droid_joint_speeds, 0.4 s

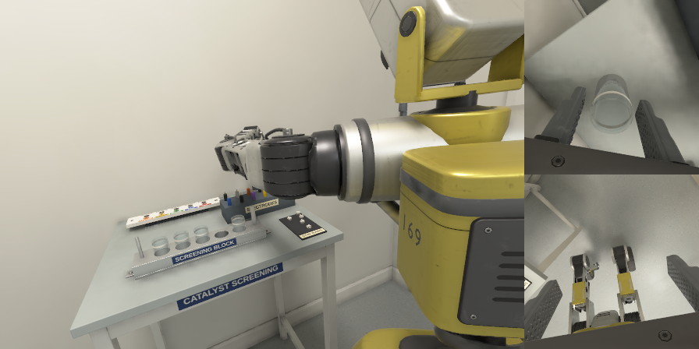R joints 136 33 -105 97 -51 97 -119, 383 -126 279, 0 0 -100, 0 -100 0, 110. L joints 85 39 -75 42 -101 95 -101, 582 400 45, 0 0 -100, -97 23 0, 53. Torso joints 349. Base. Camera -318 195 346, 94 19 -27, 17 -98 -11

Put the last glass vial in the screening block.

[0.00, 0.00, 0.00, 0.00, 0.00, 0.00, 0.00, 0.00, 0.00, 0.00, 0.00, 0.00, 0.00, 0.00, 0.00, 0.80, 0.000, 0.000, 0.000, 0.000]
